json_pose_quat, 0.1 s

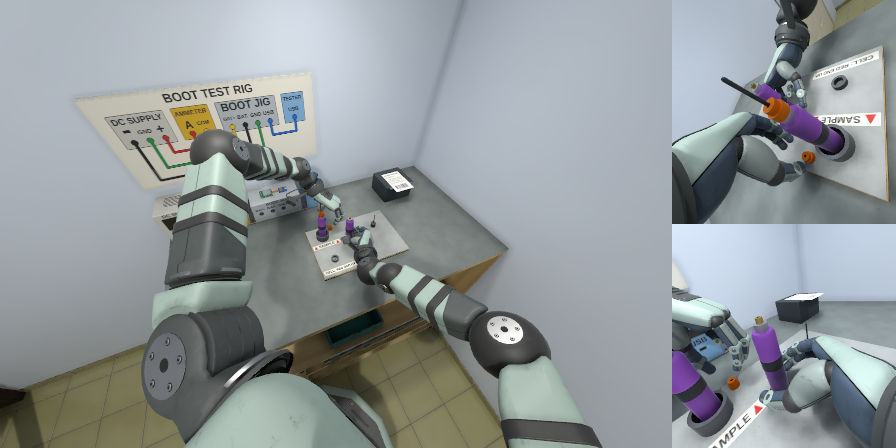R 513 316 41, 10 86 -50, 99 -12 0, 40, tips 13 13 104, 20 65 105, 5 66 105, -8 34 55. L 514 400 56, 0 0 -100, -39 92 0, 28, tips 13 -19 104, 20 -59 105, 5 -59 105, -9 -34 56. Base. Head 39 47. Camera 116 53 611, 52 42 -74, 63 -78 0
{"right": {"position": [0.513, 0.316, 0.041], "rotation": [0.332, -0.646, -0.576, -0.374], "gripper": 0.040, "thumb": [0.013, 0.013, 0.104], "index": [0.020, 0.065, 0.105], "middle": [0.005, 0.066, 0.105], "ring": [-0.008, 0.034, 0.055]}, "left": {"position": [0.514, 0.400, 0.056], "rotation": [0.000, 0.201, -0.980, 0.000], "gripper": 0.028, "thumb": [0.013, -0.019, 0.104], "index": [0.020, -0.059, 0.105], "middle": [0.005, -0.059, 0.105], "ring": [-0.009, -0.034, 0.056]}, "base": [0.000, 0.000, 0.000], "head": [0.680, 0.826]}

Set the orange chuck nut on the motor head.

{"right": {"gripper": 0.041, "thumb": [0.013, 0.013, 0.105]}, "left": {"position": [0.513, 0.400, 0.036], "rotation": [-0.001, 0.197, -0.980, 0.004], "middle": [0.005, -0.060, 0.105]}, "head": [0.678, 0.827]}
